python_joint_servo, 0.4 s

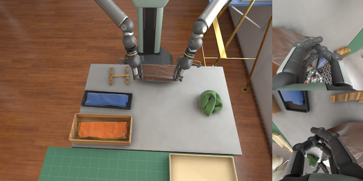R joints 114 16 -126 82 -44 10 -22, 710 -56 879, 39 21 -90, -92 -1 -40, 0, tips 0 -1 143, 23 -8 143, 0 12 150, -23 -5 143. L joints 113 37 -125 87 -41 12 -38, 711 185 878, 40 -30 -87, 91 0 42, 0, tips 0 2 143, 23 3 143, 0 -10 150, -23 7 143. Torso joints 607. Base. Camera 1445 10 1870, -54 -6 -84, -6 100 -4
right.servo_j([1.996, 0.286, -2.193, 1.428, -0.762, 0.171, -0.384])
right.gripper.move(0.000)
right.move_thumb(0.000, -0.001, 0.143)
right.move_index(0.023, -0.008, 0.143)
right.move_middle(0.000, 0.012, 0.150)
right.move_ring(-0.023, -0.005, 0.143)
left.servo_j([1.978, 0.640, -2.177, 1.511, -0.710, 0.202, -0.668])
left.gripper.move(0.000)
left.move_thumb(0.000, 0.002, 0.143)
left.move_index(0.023, 0.003, 0.143)
left.move_middle(0.000, -0.010, 0.150)
left.move_ring(-0.023, 0.007, 0.143)
torso.move(0.607)
base.move(0.000, 0.000, 0.000)

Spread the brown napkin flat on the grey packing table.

right.servo_j([1.994, 0.283, -2.194, 1.418, -0.761, 0.175, -0.388])
right.move_thumb(0.000, 0.010, 0.137)
right.move_index(0.023, -0.008, 0.142)
right.move_middle(0.000, -0.006, 0.142)
right.move_ring(-0.023, -0.006, 0.143)
left.servo_j([1.971, 0.632, -2.177, 1.491, -0.707, 0.209, -0.674])
left.gripper.move(0.001)
left.move_thumb(0.000, -0.011, 0.136)
left.move_index(0.023, 0.004, 0.143)
left.move_middle(0.000, 0.008, 0.142)
left.move_ring(-0.023, 0.008, 0.143)
